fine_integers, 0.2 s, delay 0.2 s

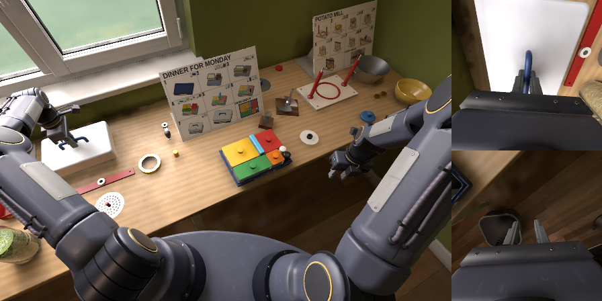R 419 -358 105, 0 0 -100, -1 -100 0, 32. L 476 643 98, 0 0 -100, -87 -50 0, 11. Base. Head 5 57. Camera 43 8 797, 54 5 -84, 9 -100 0
41880,-35812,10503,-31400,233,-53,3229,47627,64314,9806,-27218,15685,60,1132,0,0,0,861,9955

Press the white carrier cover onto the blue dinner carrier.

41865,-35824,10503,-31381,233,-62,3229,46606,58738,15739,-27217,15686,61,32,-2,19,-4,888,9947
